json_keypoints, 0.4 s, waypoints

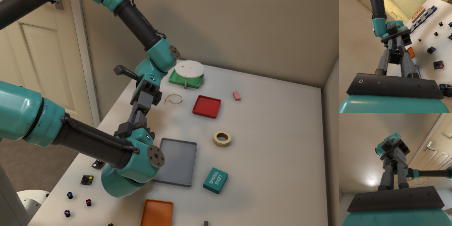R 657 -49 179, -1 100 0, -86 -1 -51, 13. L 659 -9 183, 0 -100 0, -45 0 -89, 31. Camera 789 -651 765, -6 74 -67, 99 10 3
{"right": {"points": [658.0, -169.4, 179.5, 671.2, -49.3, 187.5, 643.2, -49.5, 170.9]}, "left": {"points": [658.8, 110.6, 182.8, 647.1, -9.4, 160.3, 670.2, -9.3, 205.6]}}

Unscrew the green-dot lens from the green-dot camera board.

{"right": {"points": [657.9, -170.8, 178.7, 665.3, -50.7, 184.6, 649.1, -50.8, 173.0]}, "left": {"points": [659.1, 111.6, 181.4, 653.7, -8.4, 173.5, 664.2, -8.3, 190.5]}}
